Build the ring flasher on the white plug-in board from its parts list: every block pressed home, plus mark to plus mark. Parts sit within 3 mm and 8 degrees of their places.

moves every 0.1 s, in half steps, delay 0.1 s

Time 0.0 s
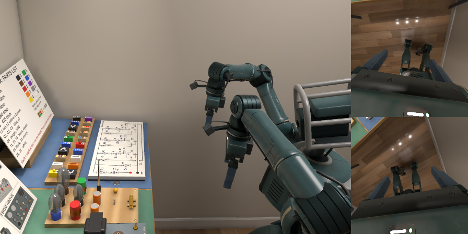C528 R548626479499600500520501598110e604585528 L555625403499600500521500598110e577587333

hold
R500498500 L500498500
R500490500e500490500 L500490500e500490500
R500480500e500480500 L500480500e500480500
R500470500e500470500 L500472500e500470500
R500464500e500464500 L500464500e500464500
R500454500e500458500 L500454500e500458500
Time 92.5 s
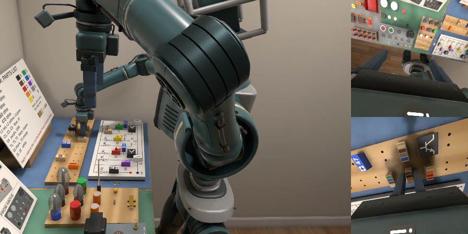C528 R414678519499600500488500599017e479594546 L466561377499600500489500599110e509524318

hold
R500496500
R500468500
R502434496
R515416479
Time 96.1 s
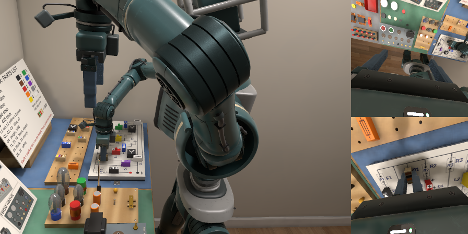C528 R447677475499600500488500599015e474599541 L466561377499600500489500599110e509524318

hold
hold
hold
R500496500
R500472500
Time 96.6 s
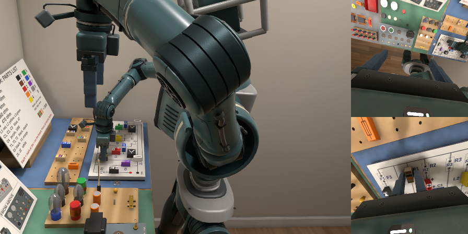C528 R447676475499600500488500599025e474598542 L466561377499600500489500599110e508524318

R495446496500500500503
R464444478
R434458460
R412478445
R409496444
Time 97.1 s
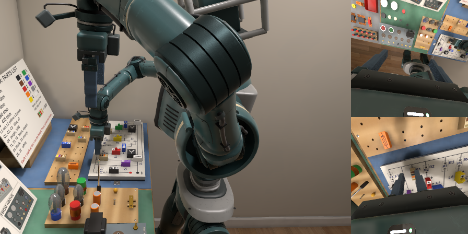C528 R438665469499600500488500599028e466597535 L466561377499600500489500599110e509524318

R420514449e444510436
R436524460
R462534477
R485536491
R497526499
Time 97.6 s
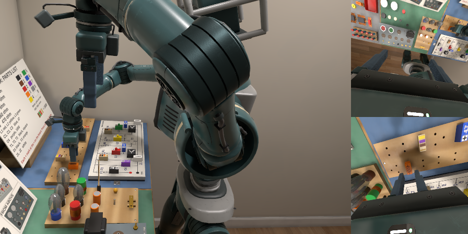C528 R421670459499600500488500599028e457600524 L466561377499600500489500599110e509524318

hold
hold
hold
R500520500
R500538500
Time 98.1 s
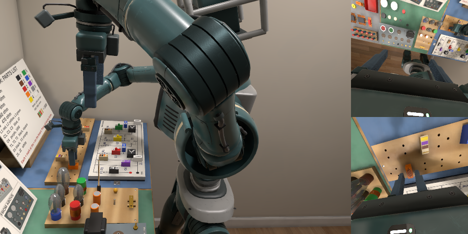C528 R421672459499600500488500599028e457601523 L466561377499600500489500599110e509524318

R500536500
R500518500500500500472
R500506500
hold
hold
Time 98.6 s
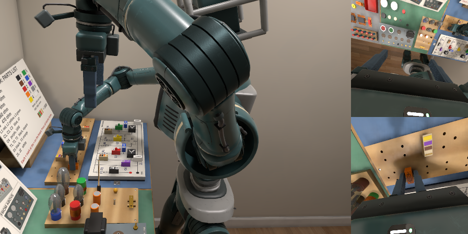C528 R421678459499600500488500599018e458604522 L466561377499600500489500599110e509524318

hold
hold
R500496500
R500466500
R504432500
R526414495
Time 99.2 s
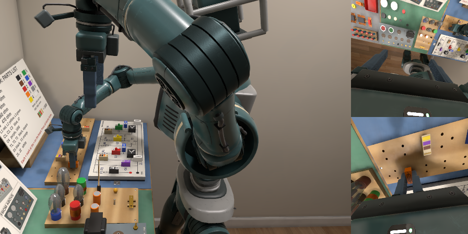C528 R421674459499600500488500599015e458603523 L466561377499600500489500599110e509524318

R557420492e505466523
R594448487e511476524
R613484484
R605520485
R581542489
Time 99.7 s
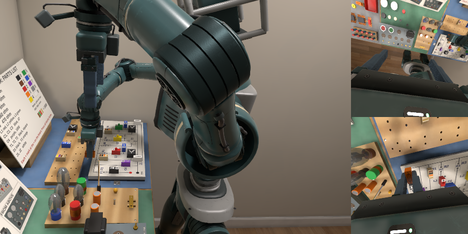C528 R441661456498600500488500599015e460597528 L466561377499600500489500599110e509524318

R543552493
R517550496499500498500
R502532499
hold
hold
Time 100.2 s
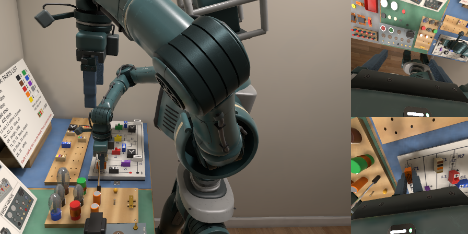C528 R449671455499600500488500599015e462603528 L466561377499600500489500599110e509524318

hold
R500510500
R500524500
R500534500
R500538500
R500538500
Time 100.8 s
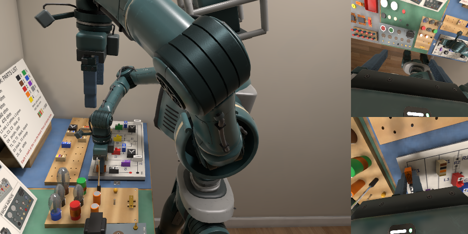C528 R449675455499600500488500599015e462605528 L466561377499600500489500599110e509524318

R500538500
R500516500
R500498500
R500494500
hold
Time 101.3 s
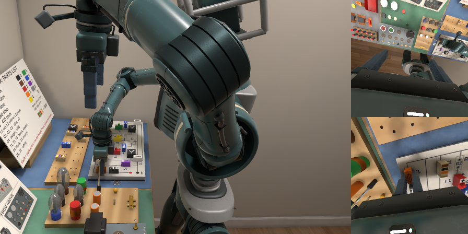C528 R449677455499600500488500599015e462606527 L465561377499600500489500599110e509524318

R500494500
hold
R500494500500500500510
hold
hold
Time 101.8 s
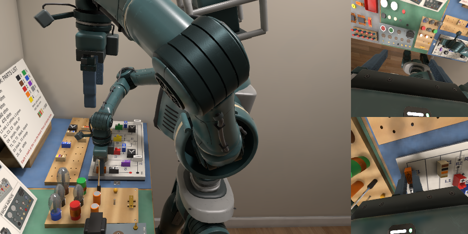C528 R449676455499600500488500599023e462606527 L466561377499600500489500599110e509524318

hold
R500496500
R498470501
R492444503502500499503e491468508
R457442514
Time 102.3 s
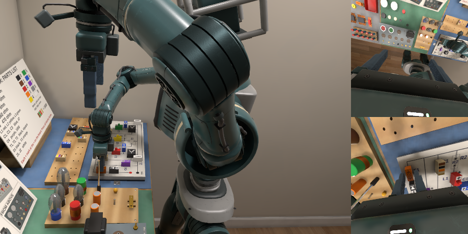C528 R449672455499600500488500599028e462605528 L466561377499600500489500599110e509524318

R417458527
R392480536
R386494538
R385500539498500501500
R388504536
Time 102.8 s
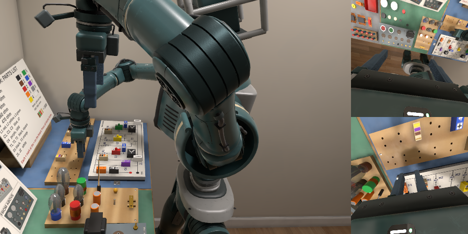C528 R426664463500600500488500599028e460598529 L466561377499600500489500599110e509524318

R404514531e480494477
R422524526
R453534516
R480538506
R496528500
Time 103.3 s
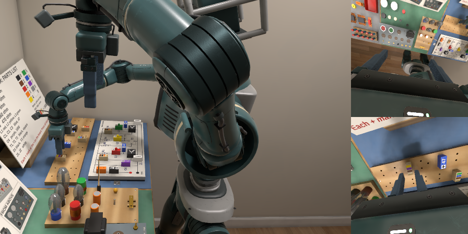C528 R406669469500600500488500599028e456598523 L466561377499600500489500599110e509524318

hold
hold
hold
R500520500
R500538500
R502536499
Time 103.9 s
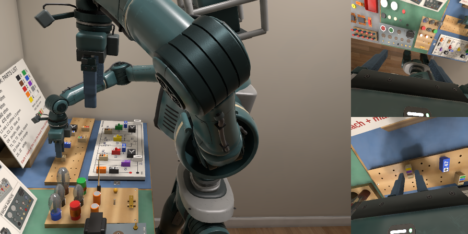C528 R405673470499600500488500599028e456600522 L466561377499600500489500599110e509524318

R502520499500500500472
hold
hold
hold
hold
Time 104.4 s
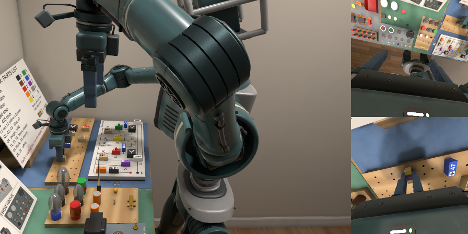C528 R406678469499600500488500599015e456602521 L466561377499600500489500599110e509524318

hold
R500494500
R498462501
R502428506
R514412529
R530422562
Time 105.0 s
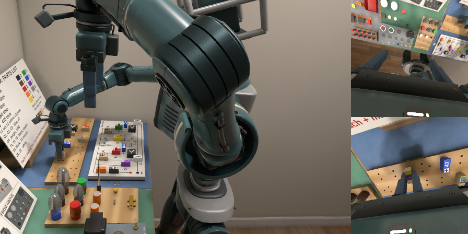C528 R406668470499600500488500599015e458597526 L466561377499600500489500599110e509524318

R547452596e563464583
R559480617e581466588
R565498627
R563500628
R563500628
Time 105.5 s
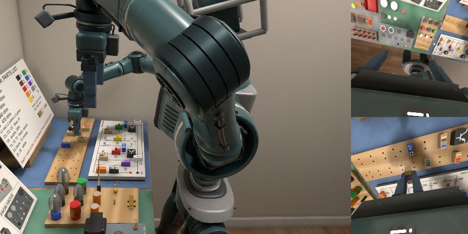C528 R418659494499600500488500599015e473590543 L466561377499600500489500599110e508524318

R563500628
R564502625
R561506620
R550522603
R539540579
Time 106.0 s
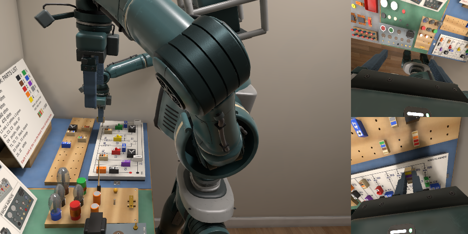C528 R434660527499600500488500599015e500582557 L466561377499600500489500599110e509524318

R522552545
R508550516
R501532502
hold
R500502500
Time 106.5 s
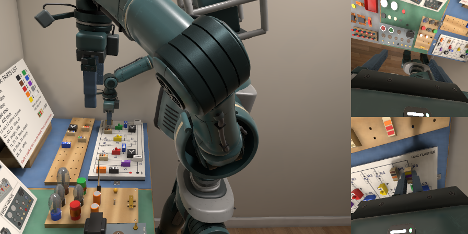C528 R440671538499600500488500599015e504581557 L466561377499600500489500599110e509524318

hold
hold
R500510500
R500522500
R501534502
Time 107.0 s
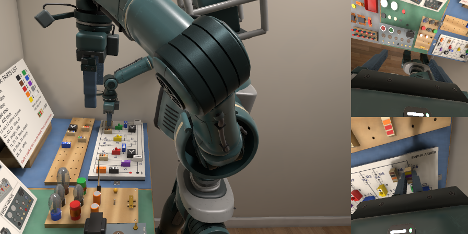C528 R440672538499600500488500599015e504582557 L466561377499600500489500599110e509524318

R500538500
R502538499
R502538499
R502516499
R502498499
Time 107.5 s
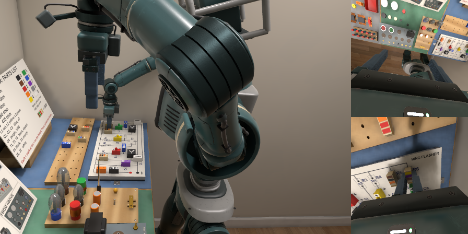C528 R440676539499600500488499599015e501583557 L466561376499600500489500599110e509524318

R502494499
hold
hold
hold
R500494500500500500510
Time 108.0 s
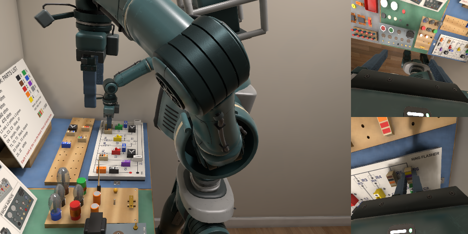C528 R440676539499600500488500599015e502583557 L466561377499600500489500599110e509524318

hold
hold
hold
R500494500
R494464499
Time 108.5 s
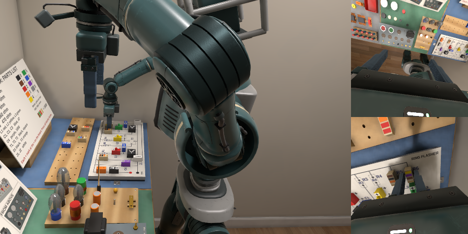C528 R440676539499600500488500599025e502583557 L466561377499600500489500599110e509524318

R482436495500500500503
R439442482
R398468471e419528478
R383496466e399536465
R396514472e406530461
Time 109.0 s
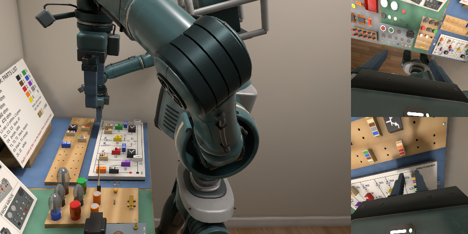C528 R425664534499600500488500599028e496584555 L466561377499600500489500599110e509524318

R439536482
R470542491
R494532499
R498514501
hold
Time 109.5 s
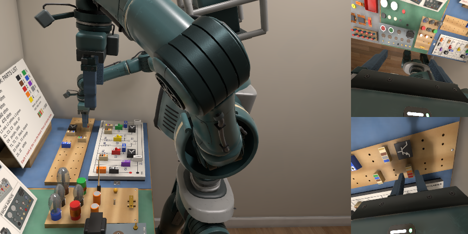C528 R413672531499600500488500599028e482590548 L466561377499600500489500599110e509524318

hold
R502520499
R500538500
R500536500
R500518500500500500472
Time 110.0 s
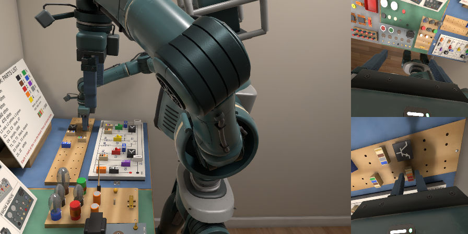C528 R413677531499600500488500599028e481592548 L466561377499600500489500599110e509524318

hold
R500502500
hold
hold
hold
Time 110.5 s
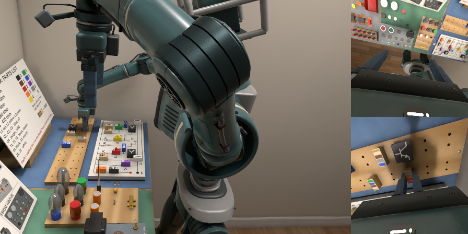C528 R413678531499600500488500599015e480593547 L466561377499600500489500599110e509524318

R500496500
R500466500
R502432496
R520414480
R542418459
R569448434
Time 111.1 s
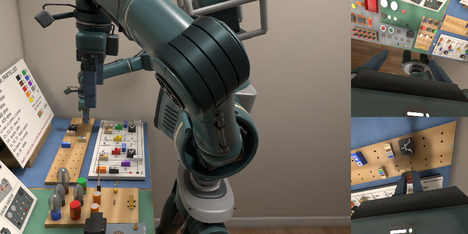C528 R417662527499600500488500599015e486587551 L466561377499600500489500599110e509524318

R588478415
R597498407
R595506411
R578524426
R557542444
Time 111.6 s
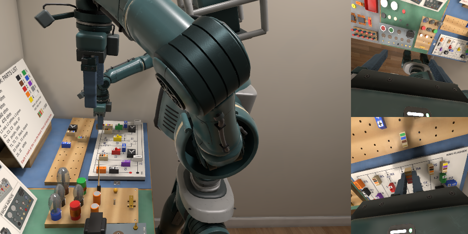C528 R440661505499600501488499599015e493586554 L466561377499600500489500599110e509524318

R533554469
R512550490
R502530499
hold
R500502500
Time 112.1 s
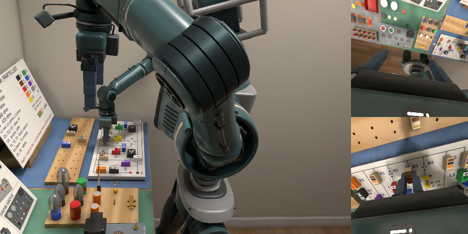C528 R444671501499600500488500599015e491589553 L466561377499600500489500599110e509524318

hold
R500502500
R500512500e494496499
R500524500
R500532500
R500536500
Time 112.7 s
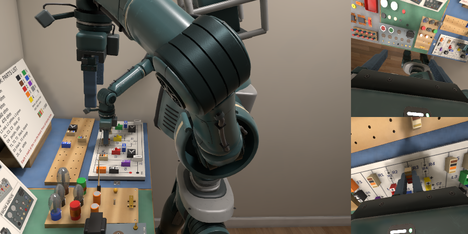C528 R444675501499600500488499599015e490589552 L466561377499600500489500599110e508524318

R500540500
R500540500
R500518500
R502498499
R502494499
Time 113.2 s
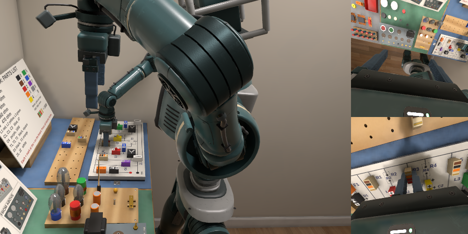C528 R444676501499600500488499599015e489590552 L466561377499600500489500599110e509524318

hold
hold
hold
R500494500500500500510
hold
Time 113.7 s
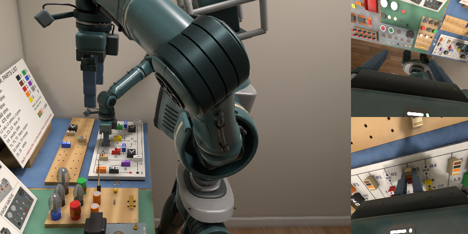C528 R444676501499600500488500599015e489590552 L466561377499600500489500599110e509524318

hold
hold
R500496500
R494464502
R481434503500500500503
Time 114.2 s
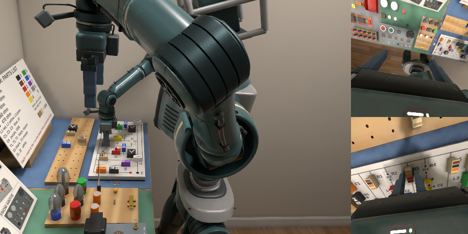C528 R444675501499600500488500599025e490590552 L466561377499600500489500599110e509524318

R436440515
R394468523
R378496524
R394516520e437516465
R432534513
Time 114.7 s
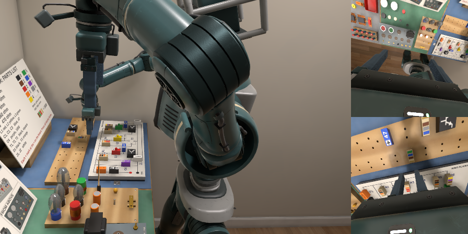C528 R423665506499600500488500599028e483589549 L466561377499600500489500599110e509524318

R467542507
R491534504
hold
hold
hold
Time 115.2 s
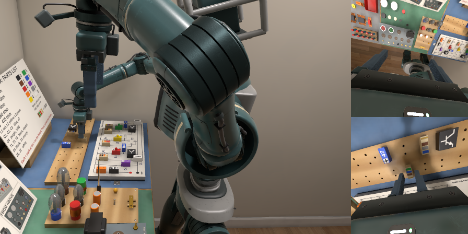C528 R416672507499600500488500599028e476593545 L466561377499600500489500599110e509524318

R500520500
R500538500
R500536500
R500520500500500500472
hold
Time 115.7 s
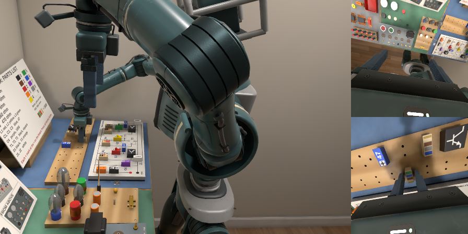C528 R416678507499600500488500599021e475595544 L466561377499600500489500599110e509524318

hold
hold
R500494500
R500466500
R504434502
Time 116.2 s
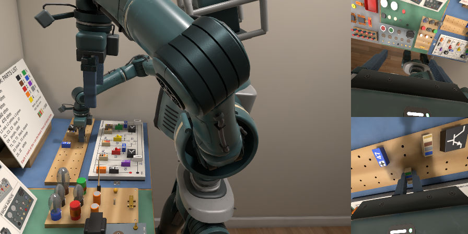C528 R416677507499600500488500599015e475595544 L466561377499600500489500599110e509524318

R525414505
R554418510
R590446518
R612484523
R603520519
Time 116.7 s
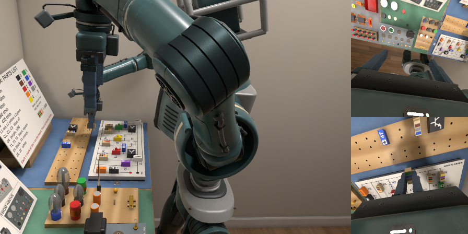C528 R429660510498600500488499599015e486587551 L466561377499600500489500599110e509524318

R575542513
R540554507
R514550503
R502530499
hold
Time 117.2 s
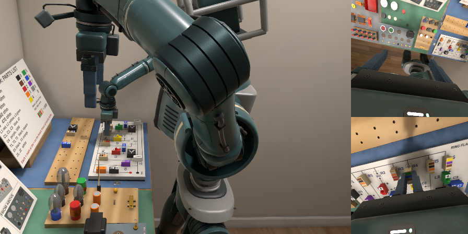C528 R443670512499600500488500599015e497585556 L466561377499600500489500599110e509524318

hold
R500500500
R500502500
R500512500
R500524500
R500534500
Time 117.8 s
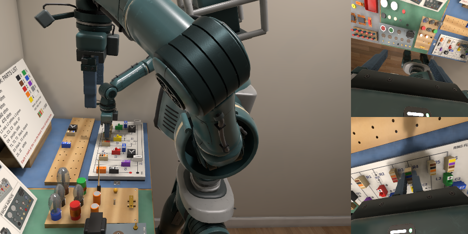C528 R443672512499600500488500599015e496586555 L466561377499600500489500599110e509524318

R500538500
R502540499e484508494
R502538499
R502516499
R503498501
